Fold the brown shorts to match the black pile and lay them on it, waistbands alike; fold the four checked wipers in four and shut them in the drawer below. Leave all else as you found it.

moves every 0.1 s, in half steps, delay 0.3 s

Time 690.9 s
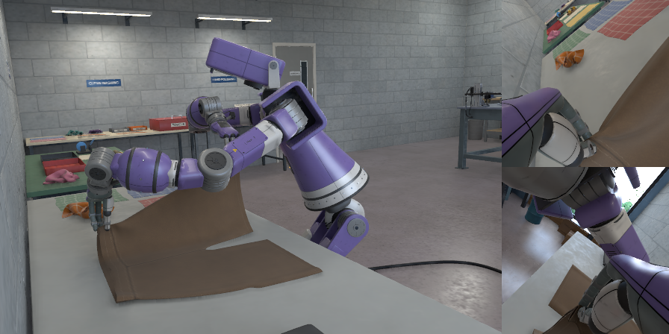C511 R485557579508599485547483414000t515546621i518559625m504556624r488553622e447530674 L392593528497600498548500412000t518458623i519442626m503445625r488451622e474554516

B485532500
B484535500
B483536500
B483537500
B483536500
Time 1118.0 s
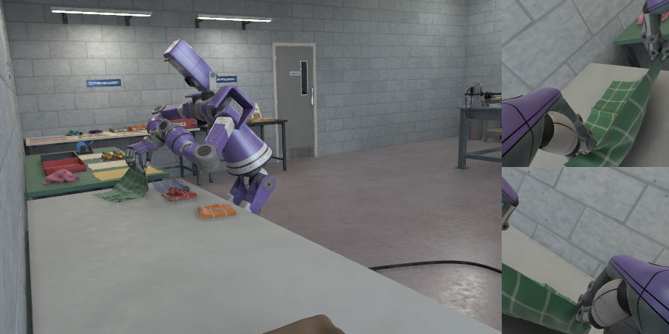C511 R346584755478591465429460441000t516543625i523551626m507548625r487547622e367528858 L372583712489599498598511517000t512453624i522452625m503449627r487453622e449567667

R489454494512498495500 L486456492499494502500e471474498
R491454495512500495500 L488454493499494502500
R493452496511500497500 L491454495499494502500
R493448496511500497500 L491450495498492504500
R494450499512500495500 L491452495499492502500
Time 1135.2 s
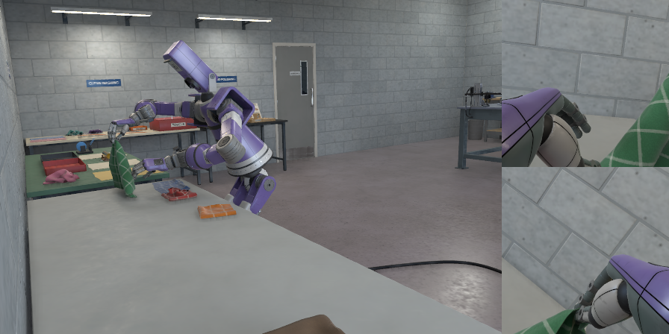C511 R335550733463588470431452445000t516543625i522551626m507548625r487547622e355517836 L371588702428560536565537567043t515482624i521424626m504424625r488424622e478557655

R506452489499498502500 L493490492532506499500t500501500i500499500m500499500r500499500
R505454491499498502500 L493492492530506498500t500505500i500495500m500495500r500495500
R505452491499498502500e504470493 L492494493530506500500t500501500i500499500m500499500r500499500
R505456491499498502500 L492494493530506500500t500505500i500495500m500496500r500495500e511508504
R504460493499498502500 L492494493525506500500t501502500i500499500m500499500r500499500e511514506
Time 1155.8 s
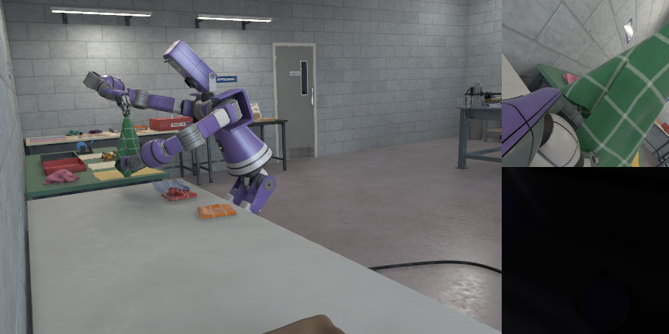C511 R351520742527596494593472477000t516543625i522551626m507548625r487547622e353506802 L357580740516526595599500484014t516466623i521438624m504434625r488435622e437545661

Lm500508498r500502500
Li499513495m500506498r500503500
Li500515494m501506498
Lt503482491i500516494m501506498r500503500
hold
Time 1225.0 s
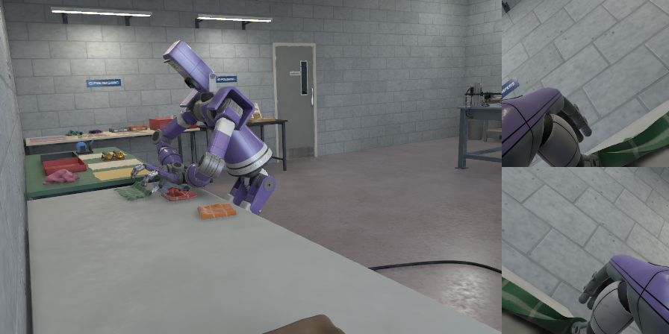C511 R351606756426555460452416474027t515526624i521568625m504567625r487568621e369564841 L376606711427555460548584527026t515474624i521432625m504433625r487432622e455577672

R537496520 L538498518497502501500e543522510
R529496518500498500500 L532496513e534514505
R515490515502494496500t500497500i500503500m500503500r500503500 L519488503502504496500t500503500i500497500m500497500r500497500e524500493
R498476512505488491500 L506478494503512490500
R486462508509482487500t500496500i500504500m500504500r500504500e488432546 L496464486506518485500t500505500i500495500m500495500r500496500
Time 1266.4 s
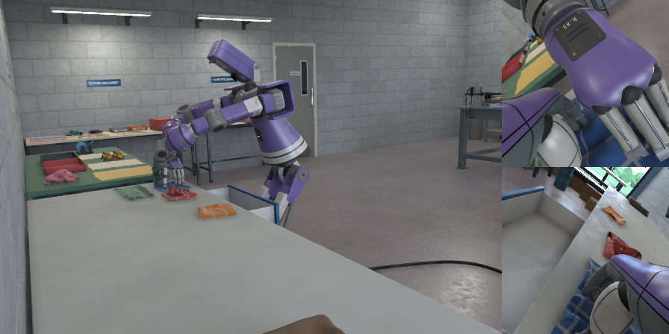C511 R404613762500600499542500409056t515511625i521582626m504582625r487579622e406531846 L384613753499600501542501409066t515495624i521414626m504412625r487414622e457534725

Rt501495500i500502500m500504500 L502508501t500496499i500508499m500509500r500513500
Lt500503501r500512500
Rt500499499m500499500r500498500 Li500504500m500505500r500509500
Rt500502500i500499500m500499500r500496500 Lt500506501i500499501m500500501r500501500
Rt501515500i500492500m500495500r500496500 Lt499513501i500492501m500493501r500491500
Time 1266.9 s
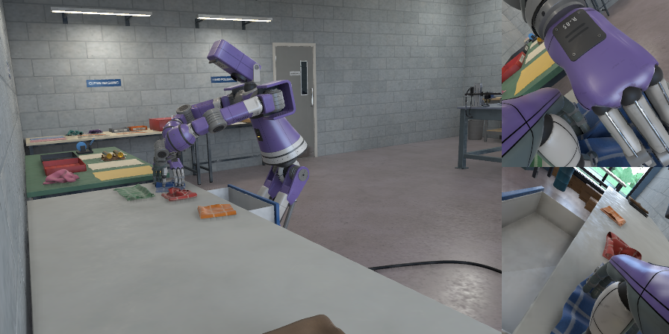C511 R404613762500600499542500409068t515505625i521589626m504589625r487588622e406531846 L384613754500600501542501409027t516471622i521430624m504427624r487428622e457534725

R501508503t502528497i500485499m500491499r500496500 L502508496t499518502i500486501m500487501r501488500
Rt502529496i500485499m500491499r500497500 Lt500517501i500485501m500487501r500487500
Rt501519497i500488499m500491500r500493500 Lt500514500i500488500m499490500r500491500
R500508500t500504499m500492500r500489500 Lt501511500i500492500m499494500
Rt500497501i500495500m500493500r500489500 L501508498t501508500i500494499
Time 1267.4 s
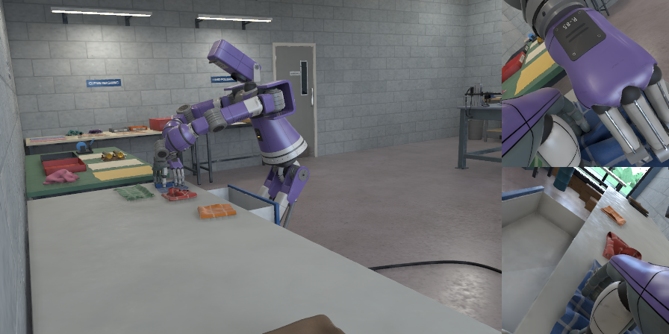C511 R404613762500600499542500409035t516528622i521576625m504580624r487583622e406531846 L384613754499600501542501409053t514486624i521419626m504417625r488419622e457534725

R501508503r500492500 Lt501500501i500499500m500499501r500501500
Rt500495502i500501501m500500501r500498500 Lt500495500i500501500r500504500
Rt500488502i500507501m500506501r500507500 Lt501481499i500509500m500504500
Rt500482502i501512501m500510501r500512500 Lt502469496i499516499m500508499
Rt500483501i501512500m500510500r500511500 Lt503465493i499520498m500512499r500503500
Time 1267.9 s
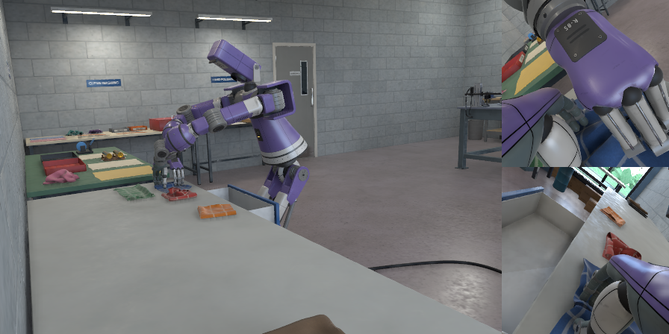C511 R404613762500600499542499409026t515530623i520570625m504572624r487570622e406531846 L384613753500600501542501409067t515495625i521413625m504413625r487416622e457534725

Rt500485501i501510500m500508501 Lt502478495i500515498m500512499r500507500
Rt500487500m500506500 L501508498t500495499m500509500r500511500
Ri500504500 Lt499505502i500504500m500505500r500511500
Rt501493500i500502500 Lt498508503i500501501m500503501r500509499
R501508503i500501500m500502501 L501508498t499508503i500499501m500501501
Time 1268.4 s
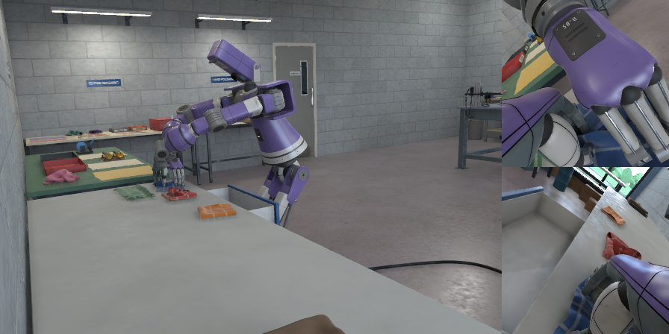C511 R404613762500600499542499409058t514511624i521584625m504583625r487583622e406531846 L384613753500600501542501409013t517459619i521433623m504428624r487425622e457534725

Rt501503500i500499500m500500501r500497500 Lt499506502r500503500
Rt501514500i500494500m500497500 L501510498r500502500
Rt502523498i500489499m500494499 Lt500504501i500498501m500500501r500502500
Rt502526497i500487499m500493499 Lt500505501
Rt501517497m500493499r500495500 L501508498
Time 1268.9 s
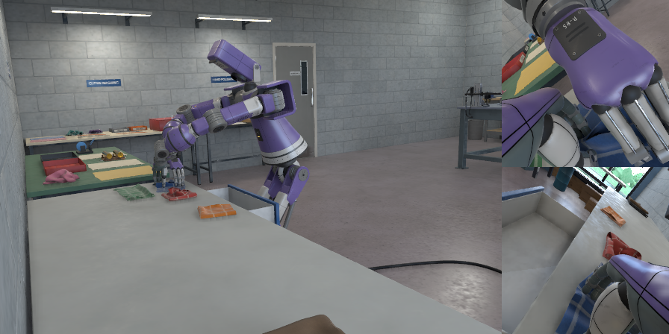C511 R404613762500600499542499409060t514509624i521584625m504584625r487581622e406531846 L384613754499600501542501409020t516467623i521434624m504431624r487434622e457534725

R500508500t500505500i500494500m500494501r500492500 Lt500506502i500495501m500498501r500498500
Rt500497501r500491500 Lt500511502i500491501m500493501r500491501
Rt500495502m500497501r500493500 L503510499500500500500t500515501i500487501m500489501r500485500
Rm500497500r500495500 L503510499t500515501i500489501m500490501r500489500
R498510504t500496501 Lt500514500i500491500m500492500r500493499
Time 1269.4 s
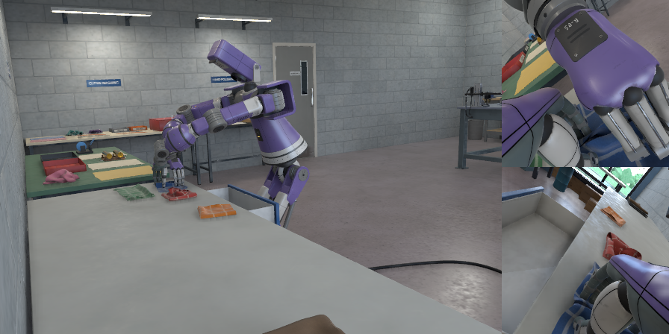C511 R404613762500600499542499409027t516531622i521572625m504574625r487572622e406531846 L384613754499600501542501409027t515472624i521430625m504429625r487432622e457534725

Rr500498500 L501508498t500512500i500494500m500495500r500497500
Rt499496501 Lt500510500
Rt499496501i500500501 Lt501502500i500499500m500499500r500502500
R501508503t499494501i500502501m500501501r500501500 Lt501495500i500501500r500504500
Rt499491502i500504501m500504501r500506500 Lt501482499i500508500m500504500
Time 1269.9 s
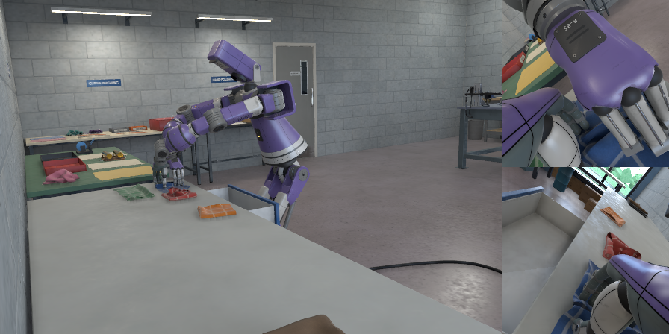C511 R404613762500600499542499409027t516529623i521570625m504571625r487567622e406531846 L384613753499600501542501409056t514489624i521418625m504418625r487419622e457534725

Rt500489501i500507500m500506500r500510500 L503510499t502470495i500515498m500508499
Rt500489501i500507500m500506500r500509500 Lt503466491i500519496m500510498r500502500
Rt500489500i500506500m500504500 L501508498t502480494i500514497m500509498r500506500
Rt500491500m500503500 Lt500498500i500506499m500506500r500508500
Rt500492500 L500506500t499508504i500501501m500503501r500508500
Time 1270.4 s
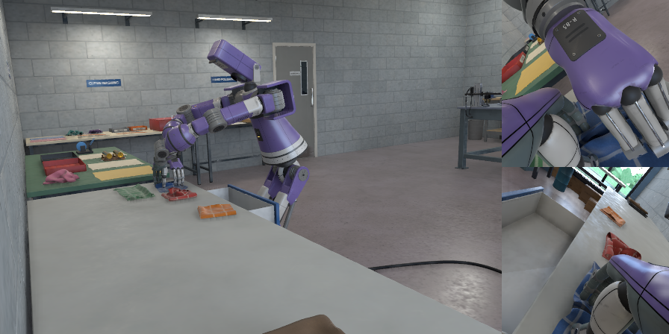C511 R404613762500600499542499409040t515522624i521576625m504576625r487576622e406531846 L384613754499600501542502409018t516461620i521431624m504426624r487423622e457534725

Rt500494501m500502501 Lt499510505i500499502m500501502r500506500
R501508503 L501508498t499508504r500504500
Rt500499501i500499500m500500501r500498500 Li500498501r500503500
Rt501503500r500495500 Lt500505501i500496501m500499501r500499500
Rt502517498i500491499m500496499 Lt500507501m500500501
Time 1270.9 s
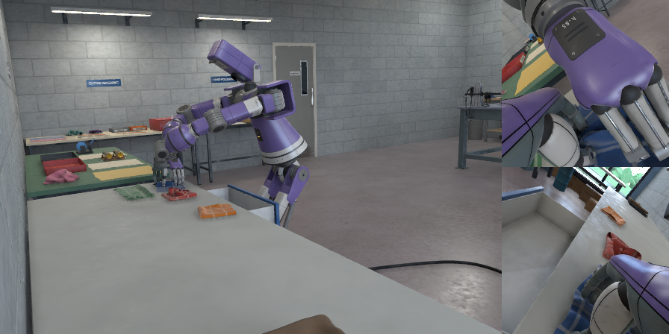C511 R404613762500600499542499409050t514514624i521579625m504579625r487578622e406531846 L384613754499600502542502409015t516465622i521436624m504432624r487434622e457534725

Rt503530493i500484497m500491498 Lt499513502i500492501m500496501r500493500
Rt503535489i499480495m500488497r500497500 Lt499509502i500496501m500499501r500497500
Rt502526491i499483496m500489498r500495500 Lt500510502i500495501m500498501r500498500
R499506502i500488497m500491499r500493500 L504508497t500505501i500498501m500500501r500502500
R499508502498500499500t501510497i500490498r500493500 Lt500500501i500499500r500506500
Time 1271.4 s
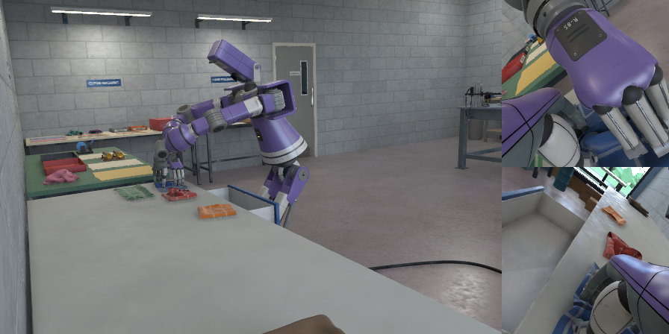C511 R404613762500600499542499409012t517540619i521564623m504570623r487573622e406531846 L384613754499600501542502409024t515470623i521432625m504431625r487430622e457534725

Rt501508497i500490498m500495500r500493500 Lt501493499i500503500m500502500r500505500
Rt501507498r500495500 Lt502482495i500510498m500505498
Rt501508497m500495499r500496499 Lt503472489i500516495m500508497r500502500
Rt501513495i500487496m500494498r500497499 L500508500502500501500t503473488i499517494m500509497r500502500
R501508503501500498500t501515494i500486496m501493498 Lm500507498r500503500
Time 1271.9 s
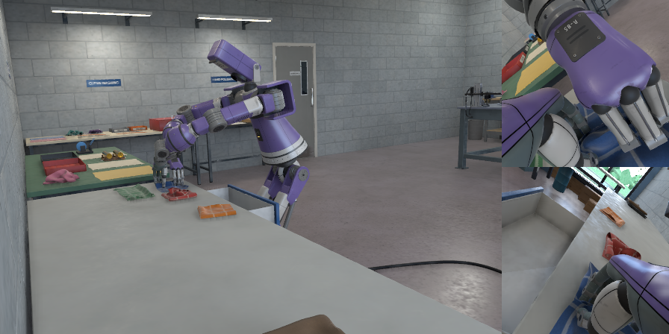C511 R404613762500600498542498409005t517543619i521562624m504563624r487563622e406532847 L384613753499600501542501409016t515465623i521435625m504433624r487435622e457534724

Rt502518492i499484495m501492498 L500506500i499513496
R501510503t502520491i499483494m500492497r500498500 L500508500t503481491i500514496m500506499r500502500
R501510503498500499500i499482493m500491497r500497500 L500508500503502499500t503480490i500515495m500507498r500502500
Rt502521490 Lt503479490i500516495r500503500
Ri499481493m501491497r501497500 L500510500500500500500m501507497
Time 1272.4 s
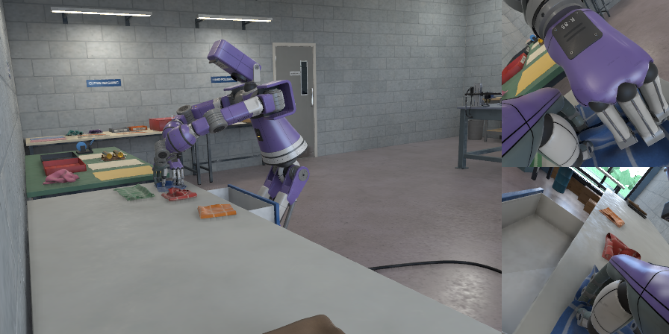C511 R404613762501600498542498409003t517543620i521561624m504561624r487560622e406532847 L384613753498600502542503409002t516456620i520439624m504438623r487438622e458534724

R499510502 Lt503478489
R499508502t502522489m500491496 L501510498500500500500i499517494m501508498r500501500
Ri499481493m500490496r500498499 L500508500r500501500
Lt502477488
Rr500498500 Li499518493m500508497r500502500
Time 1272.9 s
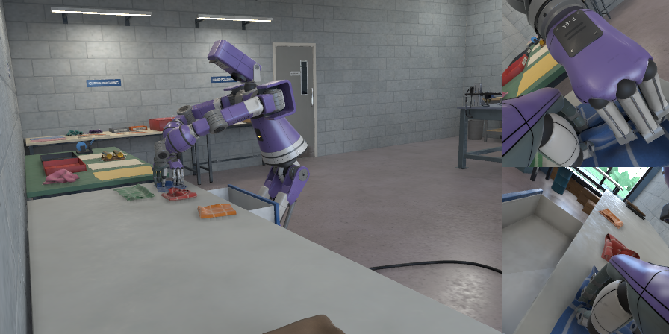C511 R404613762501600497542497409002t517543620i521561625m504561625r488558622e406532847 L384613753498600504542504409002t517456621i521439624m505439624r487441622e458535724

Rt502523489i499480492r500498500
Lt503476488m500508497
hold
Rm501490496r500498499
R501510503t502523488 Lm500509497
R501506503 L503506499
R500500504 L503500499i499519493
R501494503i501480492 L500492500498500499500t503475487r500501500
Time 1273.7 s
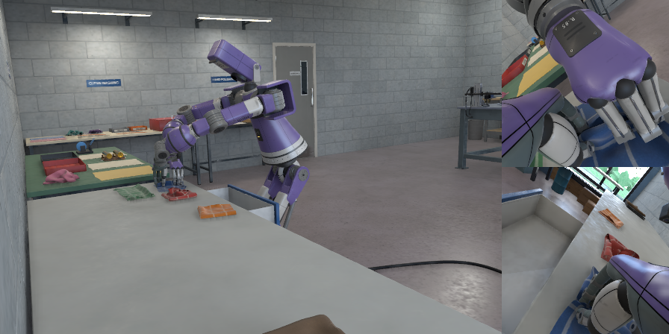C511 R404613762501600497542497409002t517543621i519560625m504560625r487556622e406532847 L384613753498600504542504409001t517456621i521439625m504440624r487443622e458535724

R502486501t502524488r500498500 L500484500
R502476501 L502476501498500499500t503474487i500520492m501509496r500502500
R502472501501500498500m500490496 L503472499498500499500
R502474501503500499500t502525487i497480492 L502474501
R502474501 L502474501498500499500t502474486i498521492
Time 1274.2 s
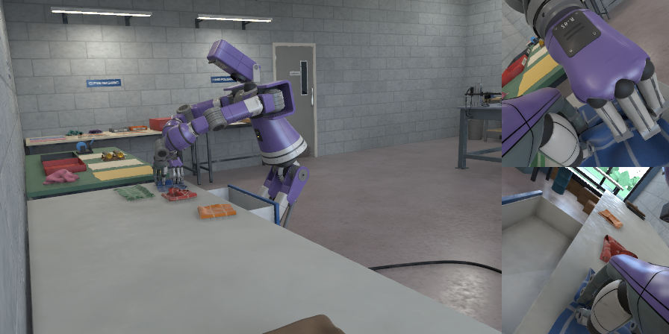C511 R404609762501600497542497409001t518543621i523559625m505559625r487556622e406530849 L384610753499600503542503409001t517456622i521439625m504441625r487444622e458531721

R504476502r500498500 L504476502
R504476502t502526487m500490495 L504474500m500510496
R504476500i499479491 L506476501498498499500t502473486r500501499
R506478501 L508476502
R508476502502498501500m501489495r501498499 L508476502
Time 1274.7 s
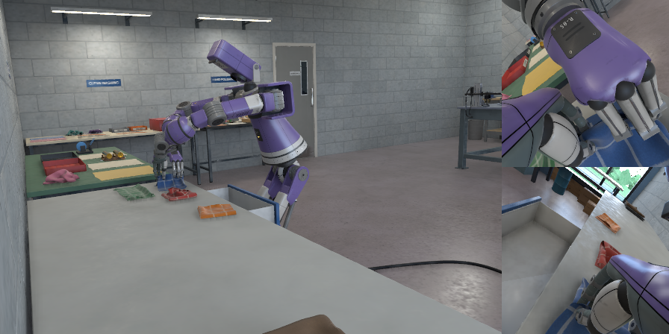C511 R404602763501600498542498409001t517543622i521559625m504558625r487554622e405525850 L385602754499600501542502409001t518456622i522439626m504441625r487445622e458524718

R510476503 L508474502501498498500t502472485i497522491m500510495r500501500e510486482
R510476503 L510476503
R510478503501498498500t504527486 L511478501
R511478504 L512476502
R514476503 L513476501500498500500
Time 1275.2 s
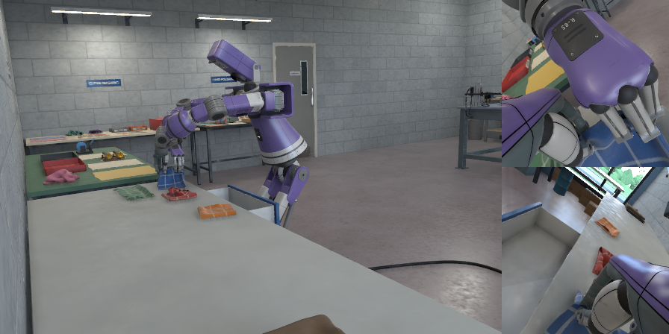C511 R406595763501600499543499410001t515543622i516559625m504558625r488554622e405521852 L388596754500600501543501410001t516456622i518439626m503442625r487446621e460518714

R516476504 L513476501
R516478504502498501500 L514476503498498499500
R516480504 L514478503
R516482504 L515482501
R512484502 L512486502e509492487
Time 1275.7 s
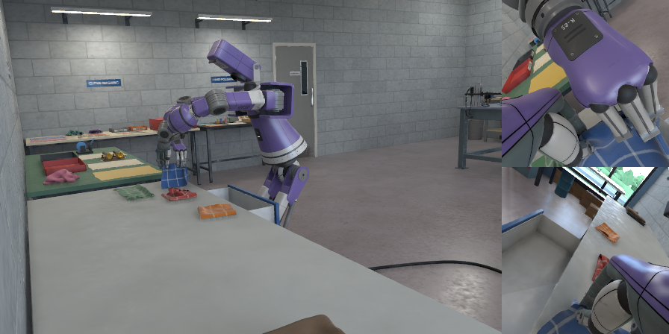C511 R410589764501600500544500410001t515543622i516559625m504558625r488554622e405517854 L391589755500600500544500410000t516456622i517439626m503442625r487447621e462511710

R511488501 L508486502e508496489
R506494501 L506494501e507498492
hold
L500500500
hold
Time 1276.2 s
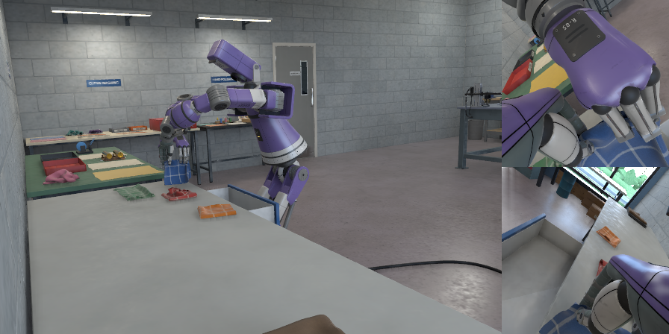C511 R413585765501600500544500410001t515543622i516559625m504558625r488554622e405515855 L394585755500600500544500410000t516456622i517439626m503442624r487447621e465507707

hold
hold
hold
hold
hold
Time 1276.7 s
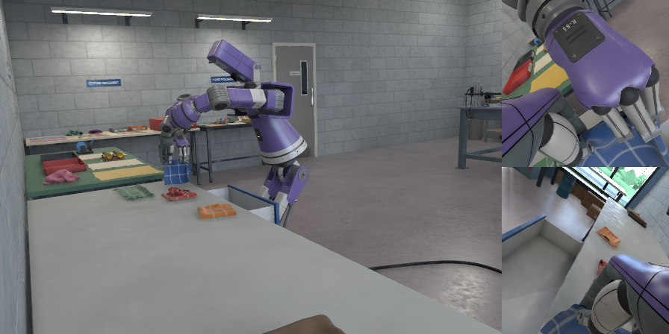C511 R413585765501600500544500410001t515543622i516559625m504558625r488554622e405515855 L394585755500600500544500410000t516456622i516439626m503442624r487447621e465507707

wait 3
R511500501500498500500 L509502500500498500500
R521500503 L520502502
R530502503498498499500 L531500501498498499500
R539504503 L540502502498498499500
R545504502498498499500 L546504500498496499500
R548504499497496501500e499490497 L548506496498496499500
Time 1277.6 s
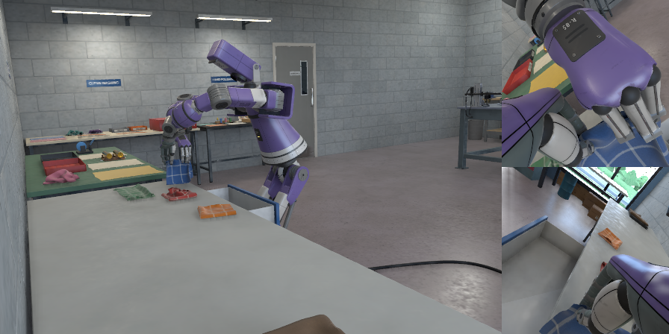C511 R417586765501600500546499411001t515543622i516559625m504558625r488554622e406515856 L398585755501600499545499411000t516456622i516439626m503442624r487447621e466505705

R549504497 L548504496
R548506496498496499500 L548504496498498499500
R546506495 L547508494498496499500
R544506495498496499500 L545508493498496499500
R543506492 L542506489498496499500
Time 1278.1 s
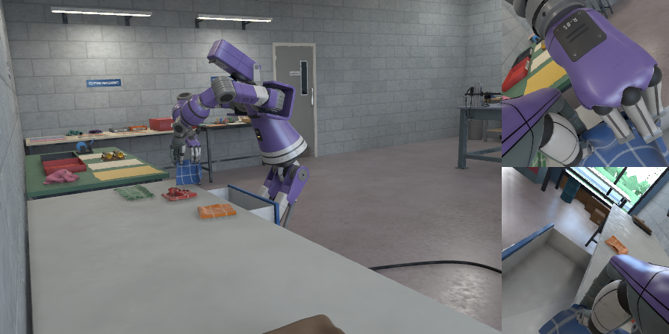C511 R430587765501600498548498412001t515543622i516559625m504558625r488554622e405513854 L411587755501600498548498412000t516456622i516439626m503442624r487447621e472498700

R542508491498498499500 L541506488
R541508488496496498500 L542508486499498497500
R543508485496496498500 L542508482497496496500
R542508482499496497500e499550486 L541508479496496498500
R543510480499496497500e509602500 L541510479496498498500
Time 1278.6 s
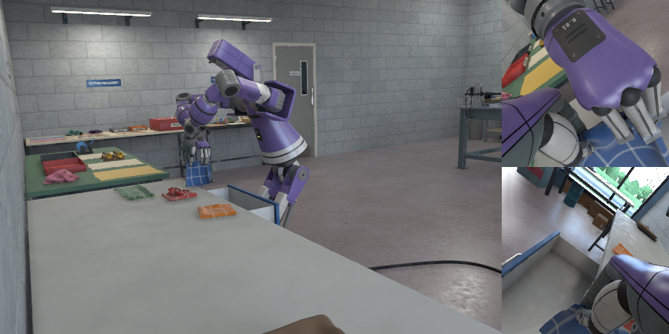C511 R441589763502600496551496414001t515543622i516559625m504558625r488554622e404514849 L423589752502600497551496414000t516456622i516439626m503442624r487447621e477492697

R538510480496498498500e520624504 L540510476497498496500
R538510477496498500500e527616497 L539510474498496499500
R539512476498498499500e529598484 L539512474498496499500e528498479
R539512476498498499500e530582478 L540512472496496498500e534510471
R537514475496496498500e528568474 L539514471e539518467
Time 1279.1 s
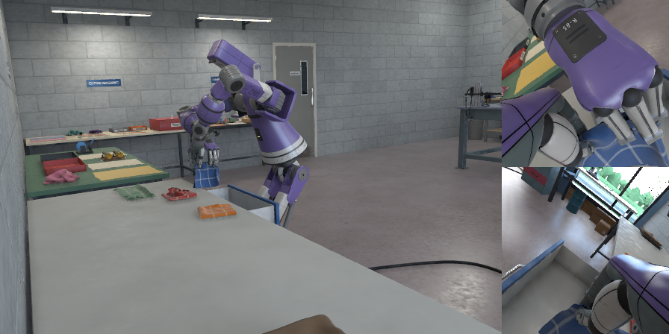C511 R453591757504600494553493416001t515543622i516559625m504558625r488554622e407538847 L434591746503600494553493416000t516456622i517439626m503442625r487447621e483488694

R538514473e527558472 L539514471498496499500e542522466
R537514475498496499500e525546471 L536514472498496499500e542522469
R535516474497496501500e523538471 L536514472497496496500e541524470
R532518474496498500500e522534473 L535516474e542524473
R531516476496498498500e527536476 L532516474496498498500e540524476
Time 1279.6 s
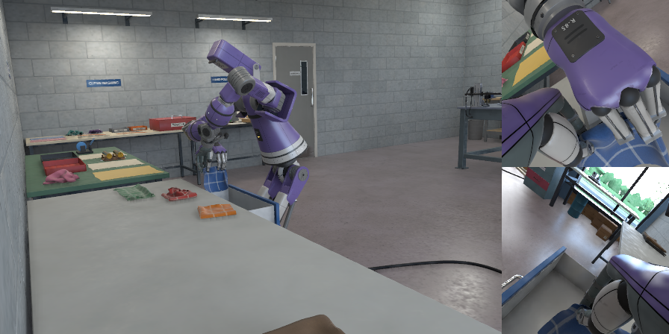C511 R463595750505600493556491417001t515543622i516559625m504558625r488554622e415556839 L445595738504600493556491418000t515456622i517439626m503442625r487447621e493492686

R532518474497498496500e535544478 L532520472495498497500e539524478
R533520473495498497500e539546478 L532522472495498497500e537524482
R533526473495496497500e546548479 L535524469497498496500e540526481
R532526472e547546480 L532524470497496496500e541526484
R532528470496498498500e549544481 L533528468495496497500e543532485
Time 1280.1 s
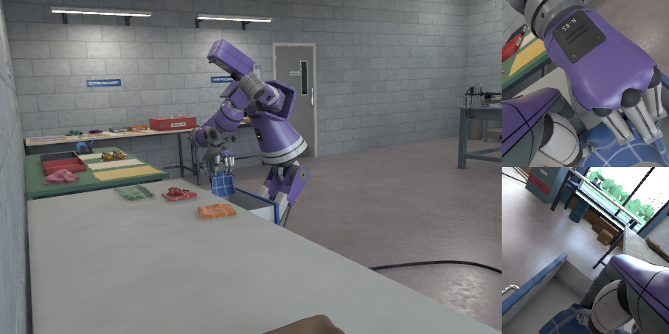C511 R472600742507599490557487419001t515543622i516559625m504558625r488554622e423567832 L454600730507599489557487419000t515456622i517439626m503442624r487447621e505499679

R532530472495498497500e550540484 L531530469495498497500e542534486
R528532474495498497500e549536490 L527532472496498498500e537534491
R523534479495498497500e538526489 L525534475496498498500e532534492
R520534481 L520534479495498497500e526532494
R516536484496498498500 L517536482496498495500e518534496
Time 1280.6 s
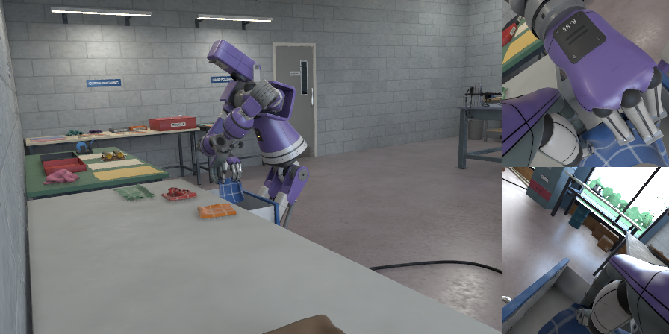C511 R480608734510599486559483421001t515543622i516559625m504558625r488554622e437578827 L463608722510599487559483421000t515456622i517439625m503442624r487447621e516508675

R510538490495498497500 L511538488497498496500e510536499
R507540495495498497500 L508540493496498498500e507536499
R505540496495498497500 L506540494495498497500e502534501
R504546497 L505544496495498497500e496536503
R503544499496500498500 L502544496496498498500e498538504
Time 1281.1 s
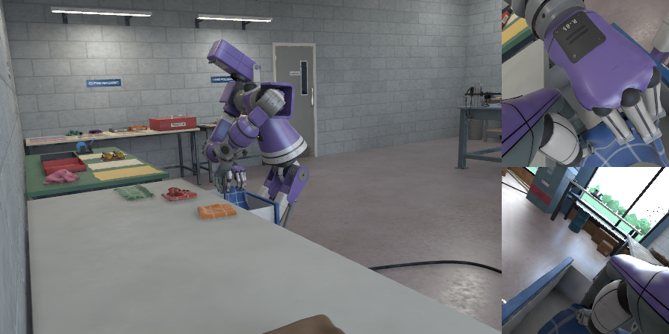C511 R484618730513598483560479423001t515543622i516559625m504558625r488554622e441581827 L468618718513598483560479423001t515456623i517439625m503442624r487447621e520517675

R503542499495498497500 L501544498496498498500e500540504
R503534499 L501534498e497532505
R500526500499500497500 L501526498498498499500e498522504
R500514500 L500514500
hold
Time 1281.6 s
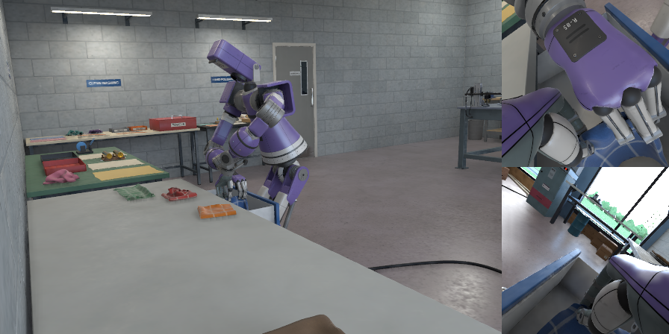C511 R485629730516597480561475425001t515543622i516559625m504558625r488554622e444583827 L469629717516597480560474425001t515456623i517439625m503442624r487447621e519527676

R500500500
hold
hold
hold
hold
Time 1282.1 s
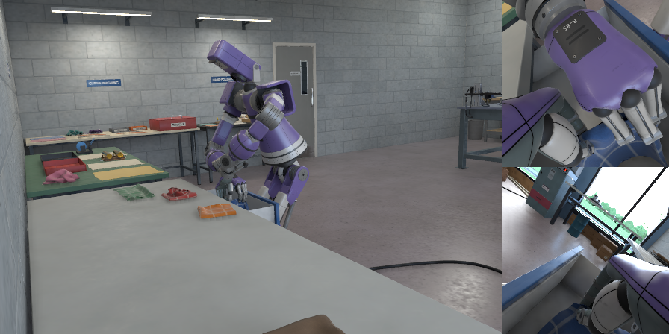C511 R485631730516597480560474425001t515543622i516559625m504558625r488554622e445583827 L469631717517597480561474425001t515456623i517439625m503442624r487447621e519529676

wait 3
R498504504 L497504501
R497508505 L495508504e498514504
R496510507 L494508506e500516504
R496508507 L495508504
R494508506 L495508504499502502500
R494508506 L494508506
R496508507 L494508506500500500500
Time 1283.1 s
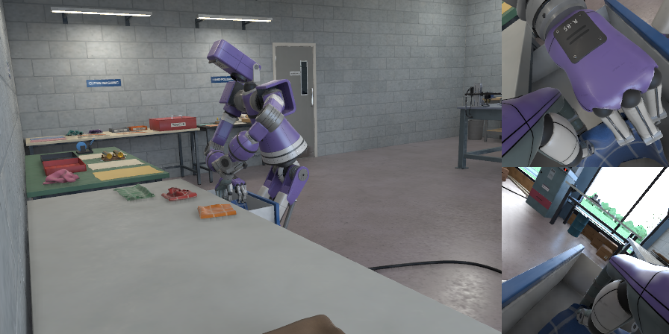C511 R484633731516597480560474425001t515543622i516559625m504558625r488554622e445583829 L468632718517597480561474425001t515456623i517439625m503442624r487447621e519531677

R495508509 L494508506e498514504
R495508509 L495506509
R495506509 L496506507
R496506507 L494506506
R496506507 L494506506
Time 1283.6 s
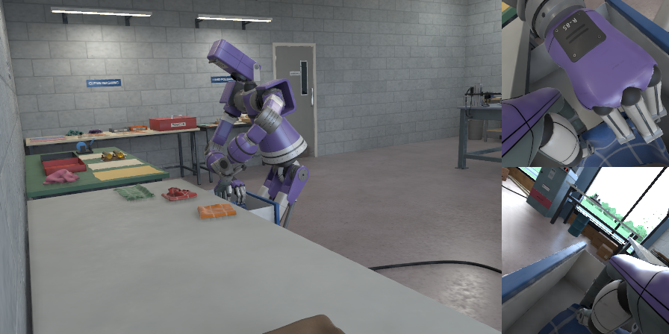C511 R483635733516597480560474425001t515543622i516559625m504558625r488554622e444583830 L466635719516597480560474425001t515456623i517439625m503442624r487447621e517534677

R495506509 L493506508e498512504
R494506511 L493506508e500514504
R494504511 L495506509e498512504
R495504509 L495504509e496508503
R495504509 L494504511e496510503
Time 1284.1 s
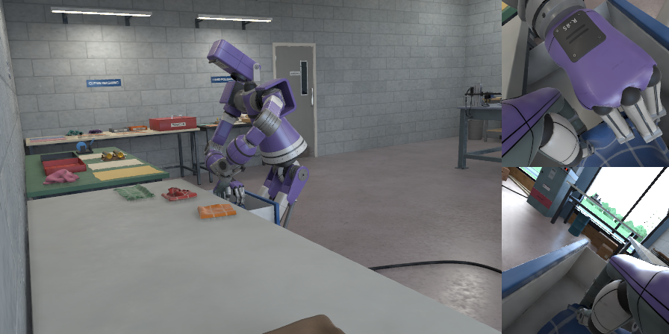C511 R481636735516597480560474425001t515543622i516559625m504558625r488554622e444583833 L465636721516597480560474425001t515456623i517439625m503442624r487447621e516537678

R495504509 L492502510
R494504511 L493504508
R494504511 L493504508
R495504509 L494504511
R495502509 L495502509e500512504
